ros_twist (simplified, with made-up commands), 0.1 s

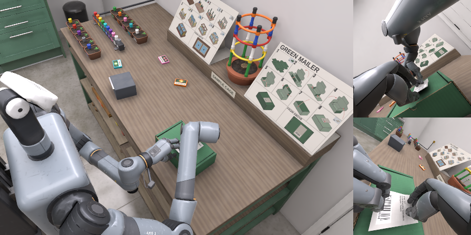R 572 5 889, 0 1 -100, 38 92 1, 9, tips 17 34 124, 25 60 125, 6 59 124, -13 40 67. L 471 -15 907, 69 11 -71, -70 -15 -70, 18, tips 17 -29 124, 25 -64 124, 6 -64 125, -13 -40 66. Base. Camera 144 -531 1819, 35 56 -75, 86 -51 2

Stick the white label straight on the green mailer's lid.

right_twist: {linear: {x: 0.000, y: 0.000, z: 0.000}, angular: {x: 0.00, y: 0.00, z: 0.00}}
right_gripper: {position: 0.014}
right_thumb: {thumb_x: 0.000, thumb_y: 0.000, thumb_z: 0.000}
right_index: {index_x: 0.000, index_y: 0.000, index_z: 0.000}
right_middle: {middle_x: 0.000, middle_y: 0.010, middle_z: 0.003}
right_ring: {ring_x: 0.000, ring_y: 0.000, ring_z: 0.000}
left_twist: {linear: {x: -0.054, y: -0.009, z: 0.004}, angular: {x: 0.00, y: 0.00, z: 0.00}}
left_gripper: {position: 0.018}
left_thumb: {thumb_x: 0.000, thumb_y: 0.000, thumb_z: 0.000}
left_index: {index_x: 0.000, index_y: 0.000, index_z: 0.000}
left_middle: {middle_x: 0.000, middle_y: 0.000, middle_z: 0.000}
left_ring: {ring_x: 0.000, ring_y: 0.000, ring_z: 0.000}
cmd_vel: {linear: {x: 0.000, y: 0.000}, angular: {z: 0.00}}
